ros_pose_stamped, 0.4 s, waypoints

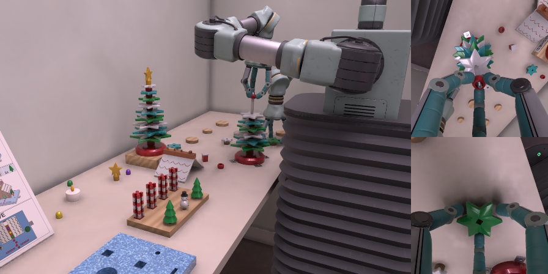R 331 -289 23, 0 0 -100, -47 88 0, 56, tips 0 -36 146, 31 18 146, -31 18 147. L 359 -82 242, 9 8 -99, 53 84 11, 17, tips 0 15 147, 15 -9 147, -15 -9 147. Base. Camera 4 1040 455, 41 -86 -30, -90 -43 1
right_pose: {position: {x: 0.3306, y: -0.2888, z: 0.0234}, orientation: {x: -0.243, y: 0.970, z: -0.001, w: 0.001}}
right_gripper: {position: 0.0562}
right_thumb: {thumb_x: 0.0000, thumb_y: -0.0359, thumb_z: 0.1464}
right_index: {index_x: 0.0311, index_y: 0.0183, index_z: 0.1462}
right_middle: {middle_x: -0.0315, middle_y: 0.0179, middle_z: 0.1471}
left_pose: {position: {x: 0.3592, y: -0.0820, z: 0.2419}, orientation: {x: 0.276, y: 0.959, z: 0.050, w: 0.033}}
left_gripper: {position: 0.0173}
left_thumb: {thumb_x: 0.0000, thumb_y: 0.0153, thumb_z: 0.1468}
left_index: {index_x: 0.0149, index_y: -0.0086, index_z: 0.1469}
left_middle: {middle_x: -0.0149, middle_y: -0.0090, middle_z: 0.1472}
base: {forward: 0.0000, left: 0.0000, turn_left: 0.000}

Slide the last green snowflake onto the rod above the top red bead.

right_pose: {position: {x: 0.3310, y: -0.2887, z: 0.0239}, orientation: {x: -0.243, y: 0.970, z: -0.001, w: 0.001}}
right_gripper: {position: 0.0472}
right_thumb: {thumb_x: 0.0000, thumb_y: -0.0319, thumb_z: 0.1464}
right_index: {index_x: 0.0271, index_y: 0.0163, index_z: 0.1462}
right_middle: {middle_x: -0.0265, middle_y: 0.0149, middle_z: 0.1461}
left_pose: {position: {x: 0.3599, y: -0.0821, z: 0.2357}, orientation: {x: 0.276, y: 0.959, z: 0.050, w: 0.033}}
left_gripper: {position: 0.0017}
left_thumb: {thumb_x: -0.0010, thumb_y: 0.0073, thumb_z: 0.1428}
left_index: {index_x: 0.0069, index_y: -0.0046, index_z: 0.1430}
left_middle: {middle_x: -0.0044, middle_y: -0.0016, middle_z: 0.1420}
